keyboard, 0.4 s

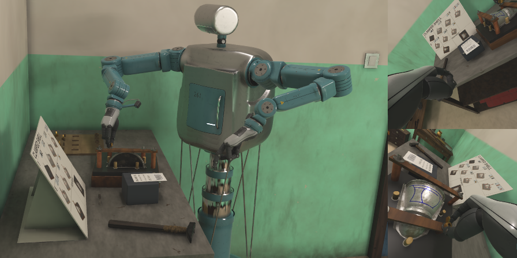R -296 574 1861, 0 100 1, -29 1 -96, 3, tips 15 34 124, 16 59 125, 6 45 63. L 164 547 1601, 0 100 0, 87 0 49, 0, tips 33 -78 95, 29 -110 121, 5 -40 64. Base. Camera 1535, 2 26 97, 100 -6 0

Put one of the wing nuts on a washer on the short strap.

R> z8 thumb -2 -17 3 index -2 16 3 middle 0 0 1
